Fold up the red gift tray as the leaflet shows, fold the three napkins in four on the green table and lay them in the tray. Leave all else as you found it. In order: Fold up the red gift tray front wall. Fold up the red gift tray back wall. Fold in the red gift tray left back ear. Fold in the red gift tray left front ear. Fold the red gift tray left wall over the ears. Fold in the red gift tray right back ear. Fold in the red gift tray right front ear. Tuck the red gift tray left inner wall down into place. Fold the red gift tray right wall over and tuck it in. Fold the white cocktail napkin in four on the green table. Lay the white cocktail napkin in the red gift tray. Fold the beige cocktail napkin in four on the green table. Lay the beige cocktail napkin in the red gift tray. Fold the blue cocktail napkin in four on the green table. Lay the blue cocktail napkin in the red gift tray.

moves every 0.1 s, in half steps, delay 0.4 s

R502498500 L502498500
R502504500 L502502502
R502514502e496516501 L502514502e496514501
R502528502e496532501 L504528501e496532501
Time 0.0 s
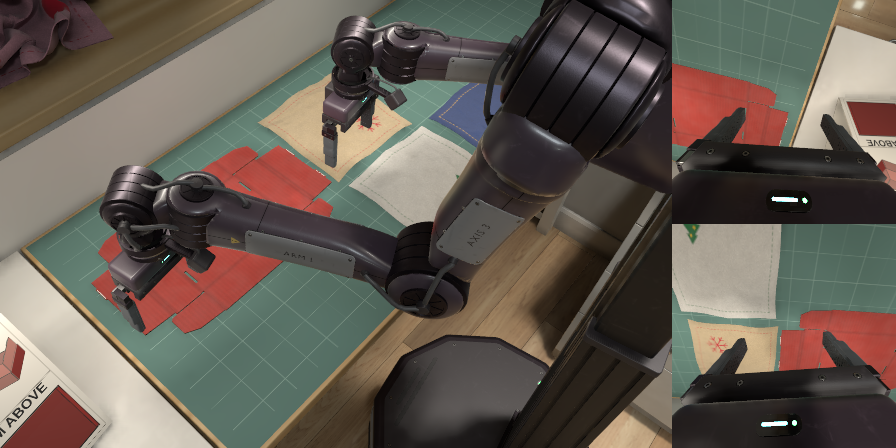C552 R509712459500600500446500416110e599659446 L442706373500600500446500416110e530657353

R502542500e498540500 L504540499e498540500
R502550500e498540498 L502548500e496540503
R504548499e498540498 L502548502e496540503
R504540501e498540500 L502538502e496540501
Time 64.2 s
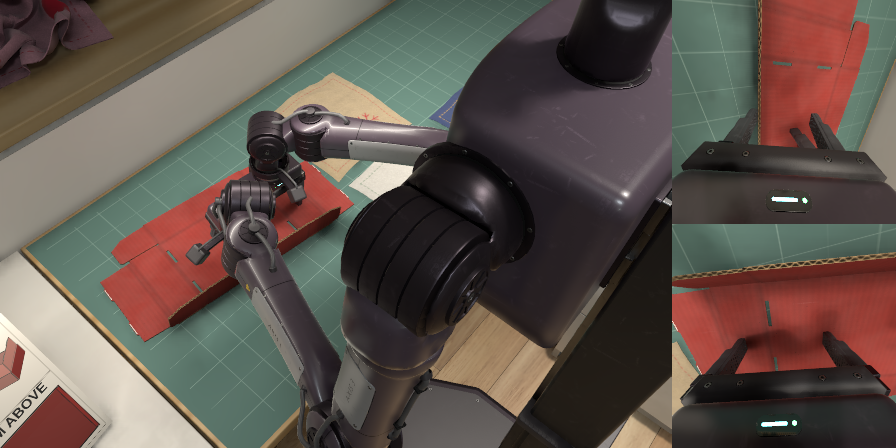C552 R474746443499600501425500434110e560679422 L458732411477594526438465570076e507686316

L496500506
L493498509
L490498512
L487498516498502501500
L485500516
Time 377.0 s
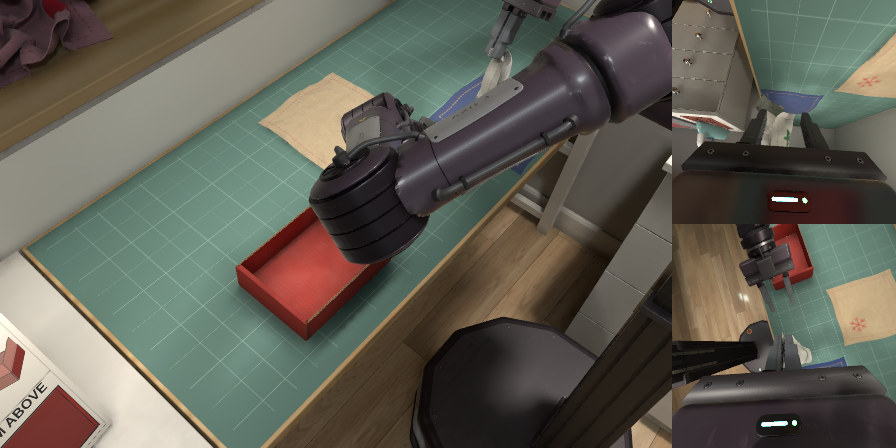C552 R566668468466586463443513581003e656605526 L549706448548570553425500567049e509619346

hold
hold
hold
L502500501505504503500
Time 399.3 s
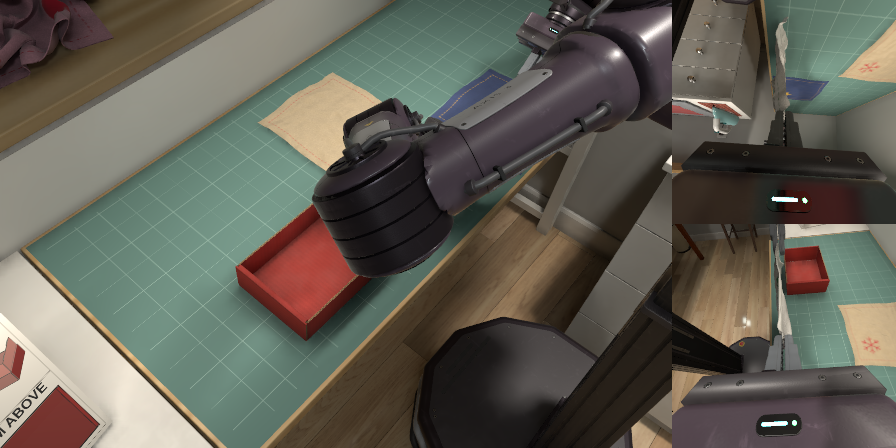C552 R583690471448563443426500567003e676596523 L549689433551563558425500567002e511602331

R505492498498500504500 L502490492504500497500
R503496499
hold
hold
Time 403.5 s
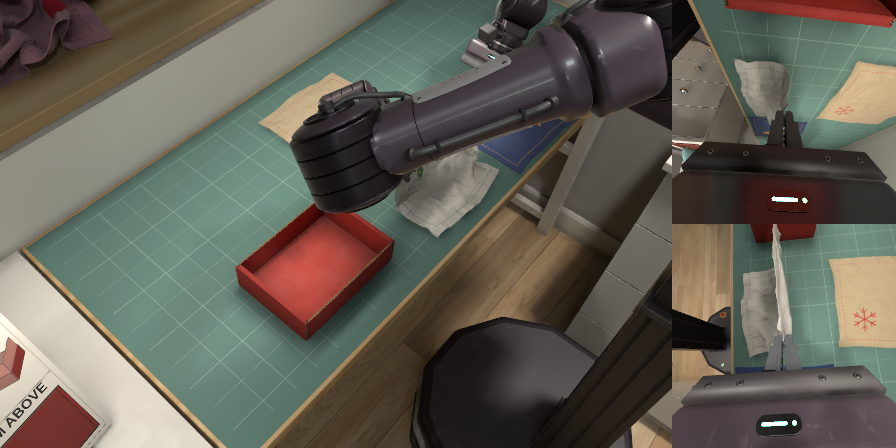C552 R566720488464584460425500567003e642607526 L532719450536584540425500566002e504617362

R474540523511500492500 L474540523492500507500
R474540523511500492500 L474540523492500507500
R474542523508500493500 L474542523491500509500
R476540523508500493500 L475540521491500509500
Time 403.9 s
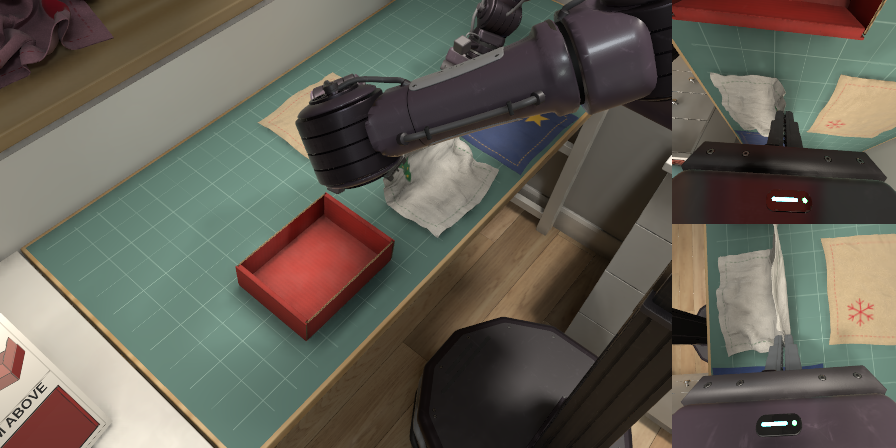C552 R559729494469588465425500566003e631612523 L525728456531588535425500567002e506621373

R482532517508500493500 L480532516494500508500
R487522511506500497500 L487522511495500504500
R495510504 L495510504
R502502501 L500502500
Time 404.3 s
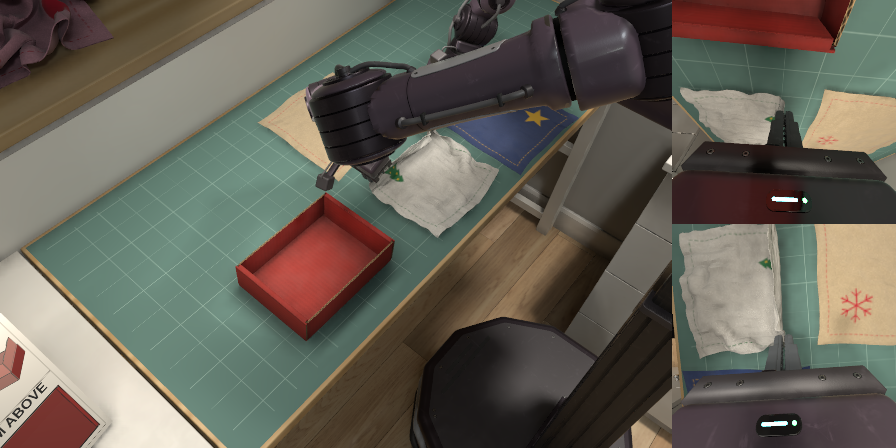C552 R554737498473592470425500566003e623616518 L520736461527592529426500567002e509624382

hold
hold
R501498498500500500523 L501498498499500502524
hold
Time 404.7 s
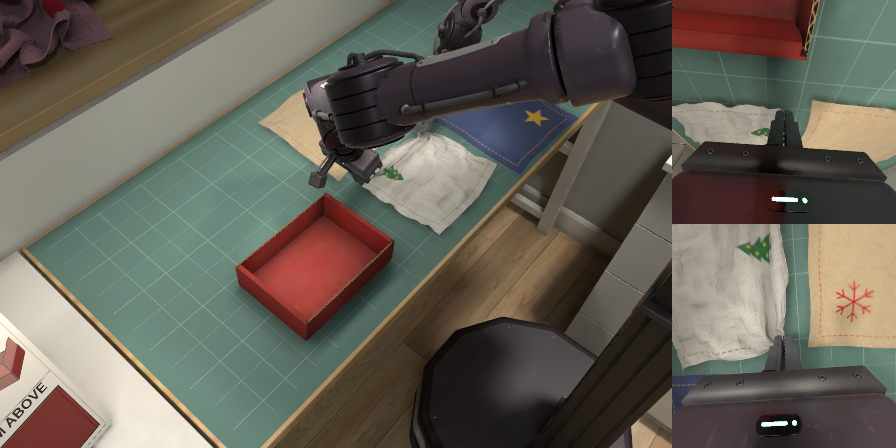C552 R550743502476594474425500566003e617620514 L516742464524594526426501567002e512627390

hold
hold
R503498499
hold
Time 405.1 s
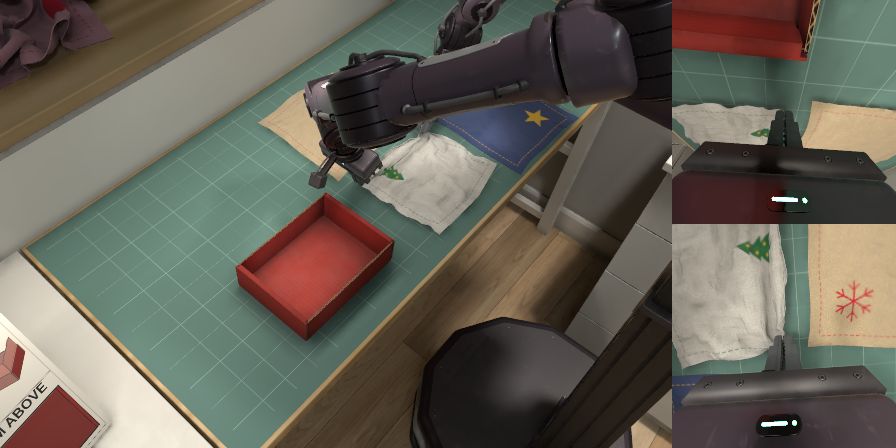C552 R550743501476594474425499566003e617620514 L516742464523594526426500567002e512627390

hold
hold
hold
hold
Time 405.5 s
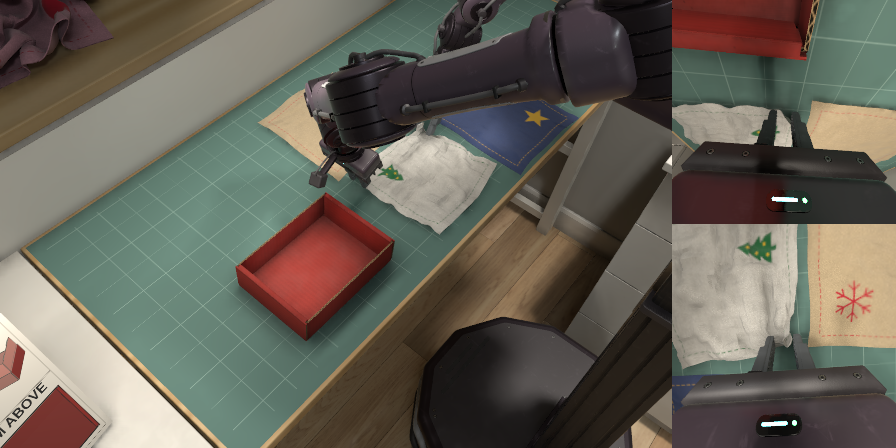C552 R550743502476594474425500566026e617620514 L516742464523594525426500567026e512627390

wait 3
R495500504504500500500 L498500504501500503500
R490502510507500499500 L491502509501500507500
R486504517510500498500 L483504514499500511500
R483504523513500500500 L478504520500498513500
R478502524516500504500 L476502523501498514500
R477498526515502506500 L473498522501500514500
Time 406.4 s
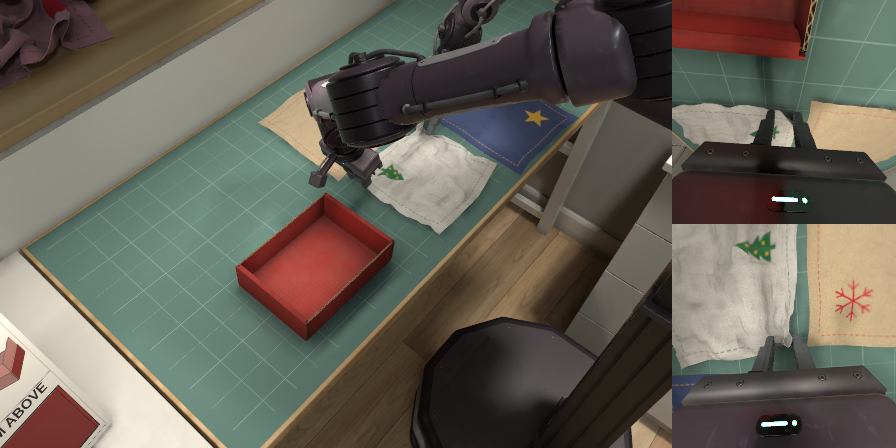C552 R549743502477594476425498566026e615620513 L516742465522594526426499567026e513627391

R482496525512502504500 L479494518502500513500
R488492518510500503505 L485490515503500511505e502492517
R496476512505500503500 L494476508
R504462505502500501509 L500462500502500501509
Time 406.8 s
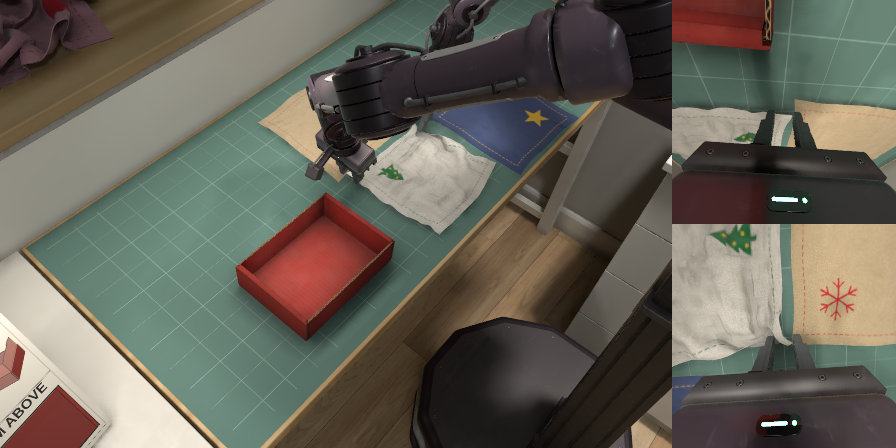C552 R546744507476596484425492566026e613620511 L511744469513596526425493566026e514627395

R506458501500500500500 L504458497
R507462495500500500508 L507462495498500499511
R517466486499500497500 L517468486496500500500
R528472477499500493500 L530474478494500499500
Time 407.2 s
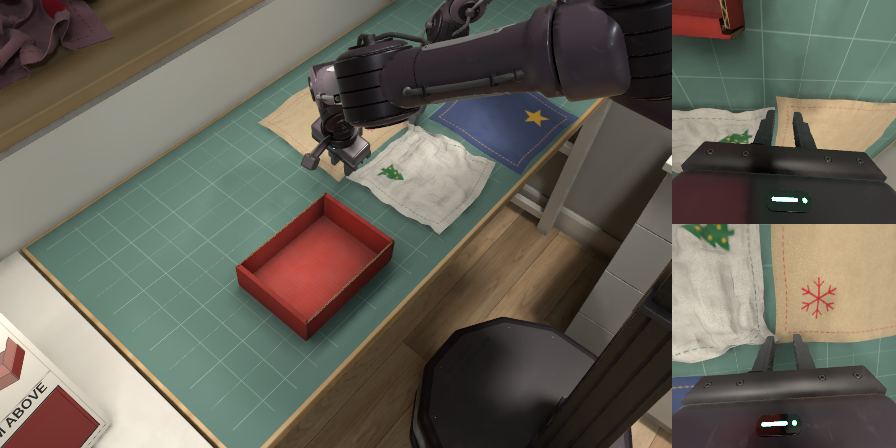C552 R542742511473596491426486566026e612619512 L507741472507596527426486566026e514625397

R541478465500500491500 L542478468491498500500
R550482458500502491500 L550480461491498500503
R547488464500502491500 L547486464491500500500
R534492471500500491503 L536492472491500500500
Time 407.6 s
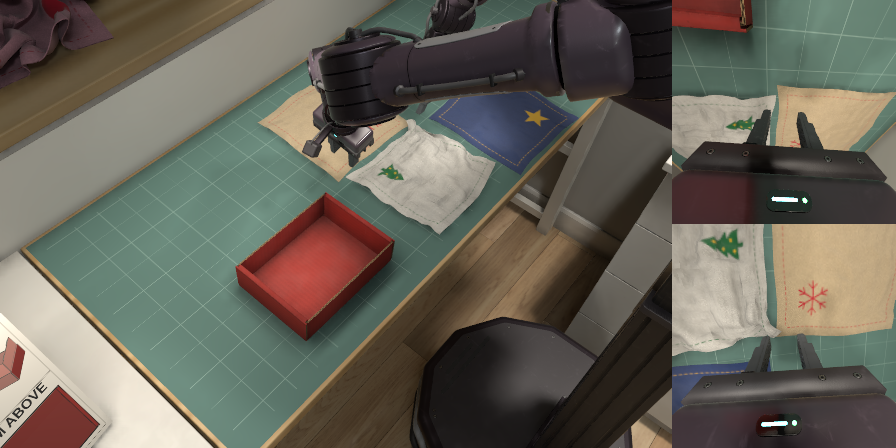C552 R544734511474596491426486566038e616612517 L509733471507596526426487566038e510621393

R518496483 L521498486
L507500495
hold
hold
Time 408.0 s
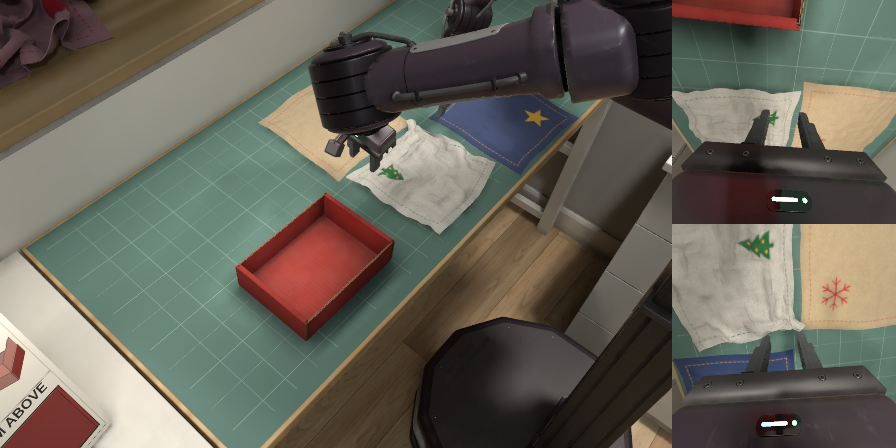C552 R554730503480598491426491566038e620608520 L518729464507598520426491566041e507619388

hold
hold
hold
R508506489503498495500 L512506491495498502500
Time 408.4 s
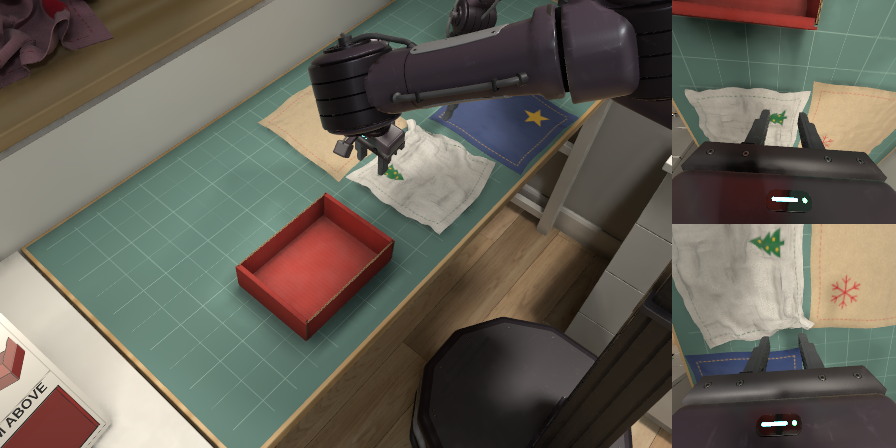C552 R556730501483598491425493566041e620608520 L521729462507598518426493566041e507619388

R516516479507496488500 L525514484489496503500e511506526
R524524472511494483500 L537522477483494507500e517510536
R528528469512494482500e469532472 L541524474480492507500
R524528472509496484500 L540528476484494505500
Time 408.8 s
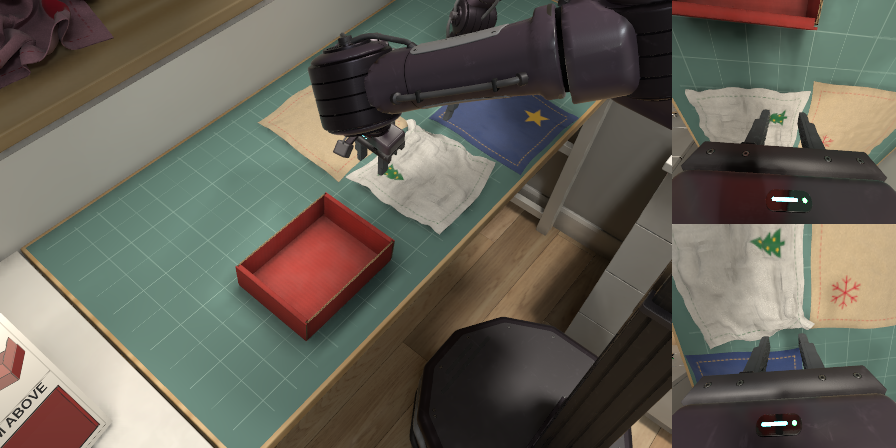C552 R556730501483598492425493566041e619608520 L521729462507598517425493566041e508619388

R519528478506496489500 L531528480488496505500
R514528487 L522528485492498502500
R509528491 L514528491
R506526494 L508528493
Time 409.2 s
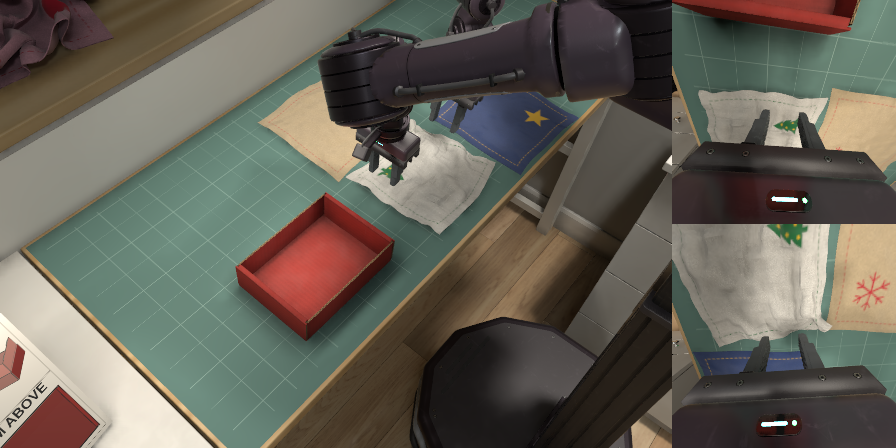C552 R561736495496600498422498562041e613614514 L529734457502600505423498563041e512623395

R505524496 L507526495
R506520497 L504522493
R504514497500500500497 L502516496
hold
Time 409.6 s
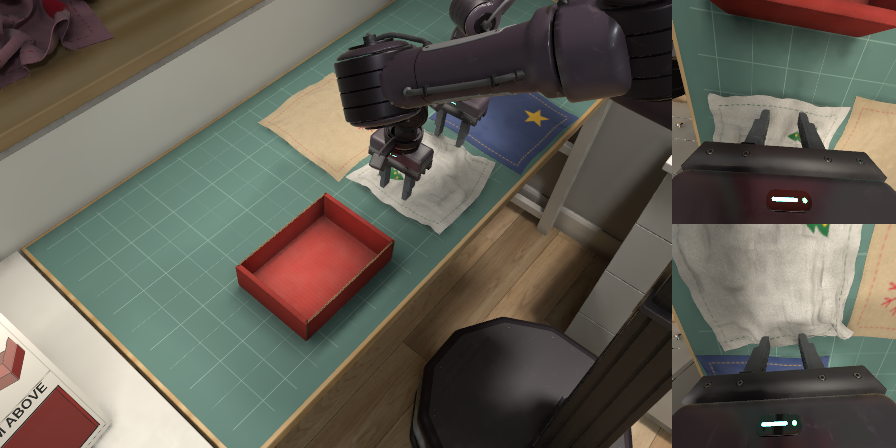C552 R563742492499600500421499561041e611618511 L533741454501600500422501562041e515627397

hold
R501498498500500500509 L501498498
hold
hold
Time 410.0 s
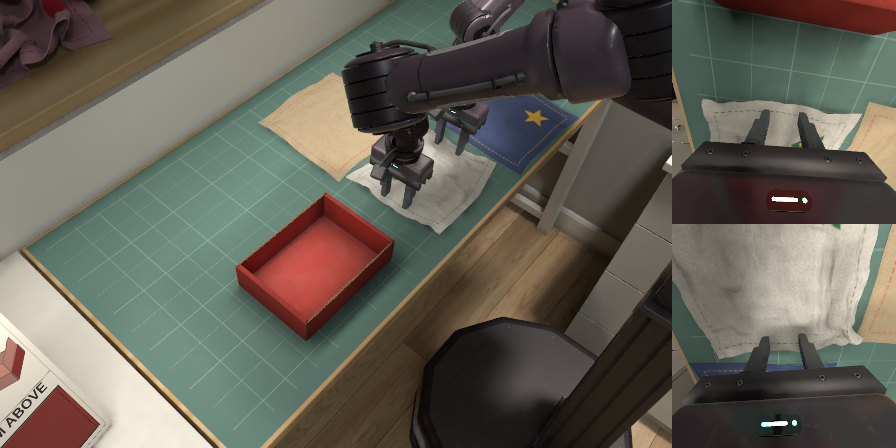C552 R564746492499600500421500561041e610620510 L534746454501600500422500562041e517629398

hold
hold
hold
hold
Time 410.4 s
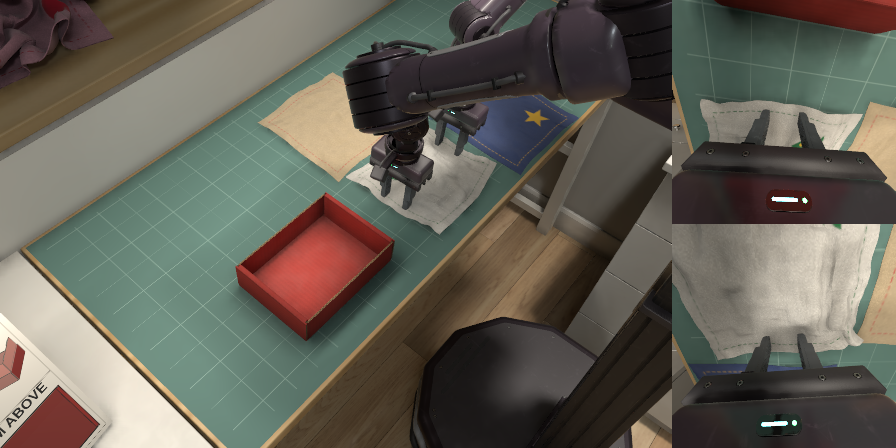C552 R564746492500600500421500561038e610620510 L534746454501600500422500562041e517629398

R501500498 L501500498
R501502498 L501504498
R503504499 L504506497
R503506499 L503506499
L500506500
L501506498
